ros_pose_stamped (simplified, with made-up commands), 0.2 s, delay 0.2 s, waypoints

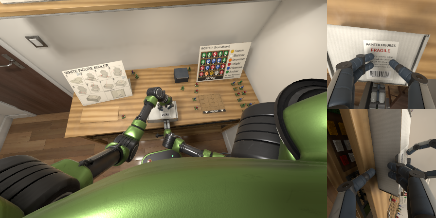R 359 -94 39, 86 -11 -50, 50 -6 87, 27, tips 0 -23 146, 12 22 147, -12 22 147. L 470 -110 88, 0 2 -100, -14 -99 -2, 34, tips 0 26 146, 12 -25 147, -12 -25 146. Base. Head -12 66. Camera 91 -14 949, 40 -9 -91, -21 -98 0
right_pose: {position: {x: 0.3590, y: -0.0943, z: 0.0391}, orientation: {x: 0.649, y: 0.573, z: 0.331, w: 0.375}}
right_gripper: {position: 0.0271}
right_thumb: {thumb_x: 0.0000, thumb_y: -0.0226, thumb_z: 0.1456}
right_index: {index_x: 0.0115, index_y: 0.0216, index_z: 0.1471}
right_middle: {middle_x: -0.0115, middle_y: 0.0217, middle_z: 0.1471}
left_pose: {position: {x: 0.4698, y: -0.1099, z: 0.0882}, orientation: {x: -0.998, y: 0.069, z: 0.000, w: 0.011}}
left_gripper: {position: 0.0342}
left_thumb: {thumb_x: 0.0000, thumb_y: 0.0263, thumb_z: 0.1456}
left_index: {index_x: 0.0115, index_y: -0.0250, index_z: 0.1468}
left_middle: {middle_x: -0.0115, middle_y: -0.0249, middle_z: 0.1463}
base: {forward: 0.0000, left: 0.0000, turn_left: 0.000}
head: {pan: -0.215, tilt: 1.150}

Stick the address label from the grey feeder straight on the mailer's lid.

right_pose: {position: {x: 0.3582, y: -0.0938, z: 0.0392}, orientation: {x: 0.650, y: 0.574, z: 0.331, w: 0.373}}
right_gripper: {position: 0.0277}
right_thumb: {thumb_x: 0.0000, thumb_y: -0.0233, thumb_z: 0.1454}
right_index: {index_x: 0.0115, index_y: 0.0212, index_z: 0.1470}
right_middle: {middle_x: -0.0115, middle_y: 0.0213, middle_z: 0.1473}
left_pose: {position: {x: 0.4696, y: -0.1103, z: 0.0787}, orientation: {x: -0.998, y: 0.069, z: -0.001, w: 0.011}}
left_gripper: {position: 0.0344}
left_thumb: {thumb_x: 0.0000, thumb_y: 0.0267, thumb_z: 0.1462}
left_index: {index_x: 0.0115, index_y: -0.0257, index_z: 0.1469}
left_middle: {middle_x: -0.0115, middle_y: -0.0252, middle_z: 0.1464}
base: {forward: 0.0004, left: 0.0002, turn_left: 0.000}
head: {pan: -0.206, tilt: 1.150}
